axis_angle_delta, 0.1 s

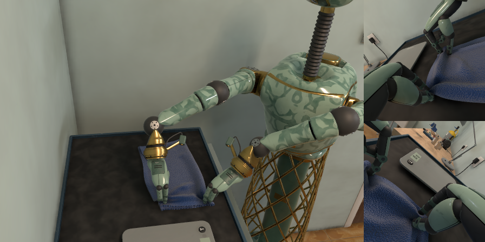R 549 -186 17, -2 11 -99, 79 61 5, 1, tips 13 27 105, 14 45 106, 5 37 55. L 471 -91 14, 9 -32 -94, -99 9 -12, 0, tips 13 -37 105, 13 -52 105, 6 -37 55. Camera 1099 211 708, -71 -46 -54, -57 82 5

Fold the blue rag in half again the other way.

right position: 0.1 0.0 -0.4; rotation: 0.69 0.72 0.01 0.2; gripper: 0.0; thumb: 0.2 2.0 -0.7; index: 0.3 -1.8 -0.8; middle: 0.0 0.0 -0.2
left position: 0.2 -0.2 -0.4; rotation: 0.33 0.93 -0.18 0.5; thumb: 0.1 -1.6 -0.7; index: 0.2 1.6 -0.7; middle: 0.0 0.0 -0.2
